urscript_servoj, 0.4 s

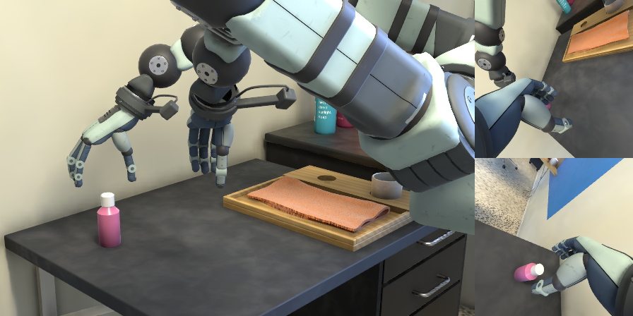R joints 119 -19 19 55 -7 -28 -19, 621 114 118, 1 0 -100, 67 74 1, 72, tips 12 -3 104, 18 82 105, 3 81 105, -11 82 102. L joints 149 51 48 137 39 -5 -49, 396 131 171, 1 0 -100, -70 71 0, 51, tips 13 -8 105, 18 -71 105, 3 -71 105, -10 -71 102. Torso joints 660. Base. Camera -106 898 467, 50 -82 -29, -85 -52 0
servoj([2.0824, -0.3309, 0.3358, 0.9669, -0.1252, -0.4801, -0.3399]) # right
rq_move(27) # right
set_thumb([0.012, -0.003, 0.104]) # right
set_index([0.018, 0.082, 0.105]) # right
set_middle([0.003, 0.081, 0.105]) # right
set_ring([-0.011, 0.082, 0.102]) # right
servoj([2.5983, 0.8816, 0.8291, 2.3915, 0.6863, -0.0833, -0.8466]) # left
rq_move(95) # left
set_thumb([0.013, -0.008, 0.105]) # left
set_index([0.018, -0.071, 0.105]) # left
set_middle([0.003, -0.071, 0.105]) # left
set_ring([-0.010, -0.071, 0.102]) # left
set_torso([0.660])
set_base([0.000, 0.000, 0.0000])

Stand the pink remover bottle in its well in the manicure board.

servoj([2.0567, -0.3298, 0.3246, 0.9761, -0.1279, -0.4498, -0.3507]) # right
rq_move(73) # right
set_thumb([0.012, 0.006, 0.105]) # right
set_index([0.018, 0.073, 0.105]) # right
set_middle([0.003, 0.074, 0.105]) # right
set_ring([-0.011, 0.074, 0.102]) # right
rq_move(94) # left
set_middle([0.003, -0.071, 0.106]) # left
